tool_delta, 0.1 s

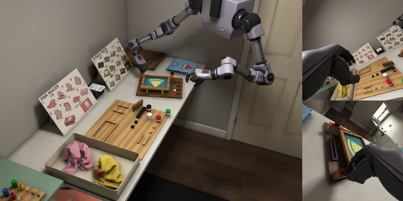R -60 1351 2283, 0 100 -1, 68 0 -73, 24, tips 14 27 125, 22 66 125, 5 66 126, -11 40 66, -27 38 59. L 253 1038 1619, -52 84 12, 82 54 -20, 40, tips 15 -19 124, 23 -74 126, 5 -74 125, -11 -40 66, -27 -38 59. Base. Camera 1450, 1 59 81, 100 -1 0

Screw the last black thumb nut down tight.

R500501500500501500486t501502499i500501500m500499499r500500499l500500500 L500500500500500500499t500499500i500501500m500500500r500500500l500500500
